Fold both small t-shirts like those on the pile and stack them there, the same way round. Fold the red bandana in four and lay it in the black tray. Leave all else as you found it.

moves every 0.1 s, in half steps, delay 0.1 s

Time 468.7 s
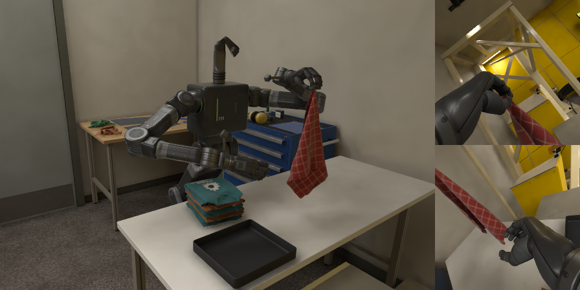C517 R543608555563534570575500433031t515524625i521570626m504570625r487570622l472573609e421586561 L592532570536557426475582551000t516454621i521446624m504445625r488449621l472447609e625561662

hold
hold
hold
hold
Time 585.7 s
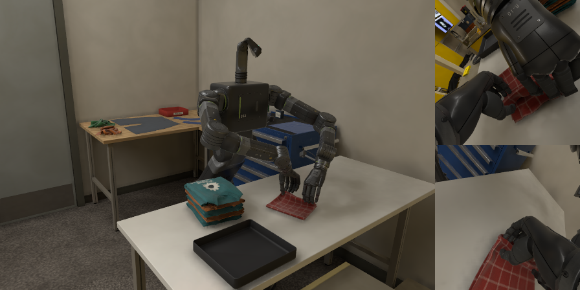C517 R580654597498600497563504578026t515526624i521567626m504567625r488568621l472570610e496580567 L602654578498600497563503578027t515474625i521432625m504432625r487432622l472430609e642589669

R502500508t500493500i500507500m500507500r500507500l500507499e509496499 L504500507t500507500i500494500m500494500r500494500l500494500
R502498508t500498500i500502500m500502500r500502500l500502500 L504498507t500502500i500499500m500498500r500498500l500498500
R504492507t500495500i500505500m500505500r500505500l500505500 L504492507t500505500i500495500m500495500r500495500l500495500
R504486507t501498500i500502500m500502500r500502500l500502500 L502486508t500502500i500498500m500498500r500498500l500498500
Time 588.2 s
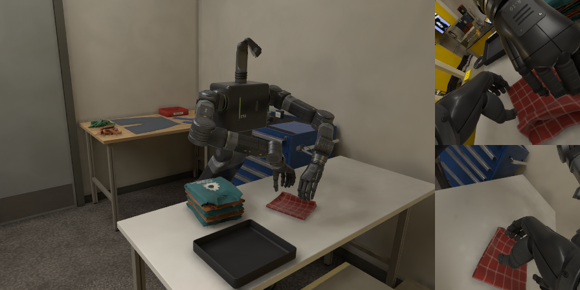C517 R570645584503600502564497577047t515516624i521578626m504578625r488579621l472580609e482576566 L593645564499600500565500576047t514484625i521422625m504422625r487422622l472420610e633584655

R470518469503500498500 L473518465502500496500
R473522469 L472524468502500496500
R477528472503500498500e489512504 L477526472
R485530481 L484528479501500497500
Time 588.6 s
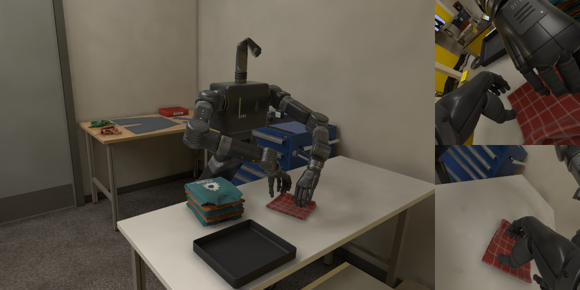C517 R564649578504600505564494577047t515516624i521578626m504578625r488579621l472580609e478579567 L588650557502600502565497576048t514484625i521422625m504422625r487422622l472420610e623586647

R490530490502500499500 L490528487
R495530496 L494528494
R497526499 L497526499
R499516503 L499516503500500500500
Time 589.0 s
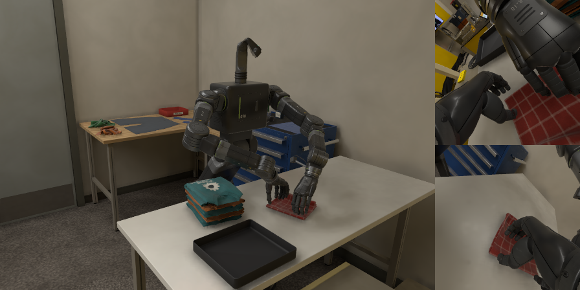C517 R563656576504600506564493577047t515516624i521578626m504578625r488579621l472580609e478582568 L586656555502600503565497576048t514484625i521422625m504422625r487422622l472420610e617589645

hold
L499498503
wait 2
R498502501 L502502503
R500506500 L502506503
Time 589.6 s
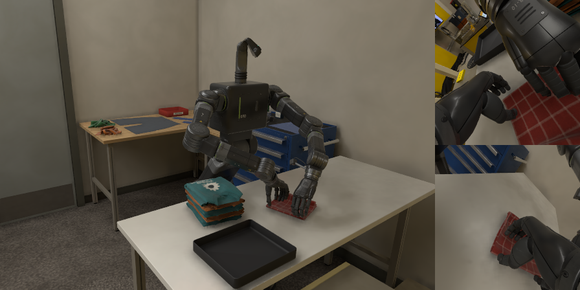C517 R563657576504600506564493577047t515516624i521578626m504578625r488579621l472580609e478583568 L586657555502600503565496576048t514484625i521422625m504422625r487422622l472420610e616589645

R500510500 L500510504
R499512503 L500510504
R499514503 L502512503
R498512501 L502512503
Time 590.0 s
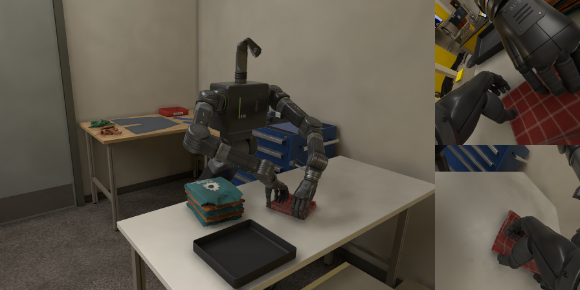C517 R563659576504600506564493576047t515516624i521578626m504578625r488579621l472580609e478584568 L587659555502600503565496576048t514484625i521422625m504422625r487422622l472420610e615591645

R500510500 L502510503
R498508501t500502500i500498500m500498500r500498500l500498500 L503508505t501498500i500502500m500502500r500502500l500501500
R502506503t500507500i500496500r500494500l500494500 L503504505t501494500r500506500l500506500
R503504505t501515498i500492499m500496499 L505504509t501489498i500505499m500503499
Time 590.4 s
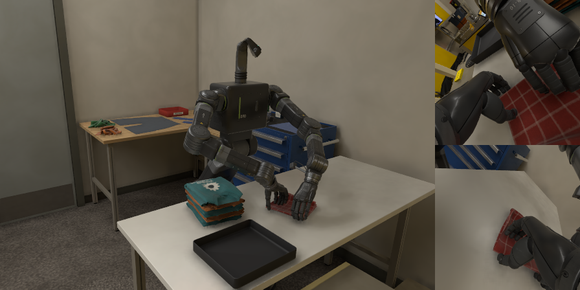C517 R562661575504600505564493576046t515516624i521577626m504577625r488577621l472579609e479585568 L587661555502600502565497576046t515484625i521423625m504422625r487423622l472420610e615592645

R505504509t501524495i500489498m500494499r500495500l501496500 Lt501482497i500509499m500505499r500505500l500505500
R505504509t501522495i500489498m500493499r500496500l501496500 L507504508t502478494i500513498m500507498r500503500l500503500
R504500507t501514496i500491498m500493499r500495500l500495500 L505502509m500507499r500503500l500503500
R502498508t501506499i500494499m500494499r500494500l500494500 L506500510t501489497i499509499m500507500r500505500l500505500
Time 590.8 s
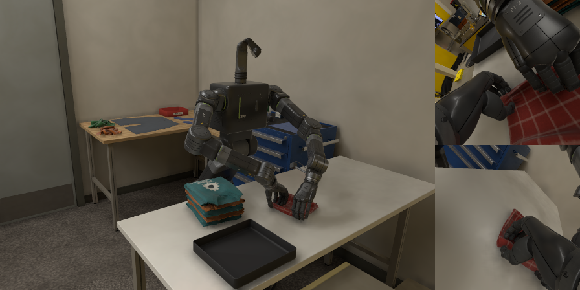C517 R563662576504600506564493577014t516539620i521565624m504570624r488571621l473573609e479586568 L587662556502600502565497576017t517463620i521433624m504429624r487429622l472427610e616592646

R502498508t500500501i500497500m500496500r500494500l500494500 L503500510i499506499m500505500r500505500l500505500
R504498507t499498502r500495500l500495500 L504500507m500504500r500505500l500505500
Rt499496502i500500501m500499501r500496500l500496500 L504500507t499500501i500503500m500503500r500505500l500505500
R504498507t500499501i500499500m500498500r500497500l500497500 L507500508m500503500
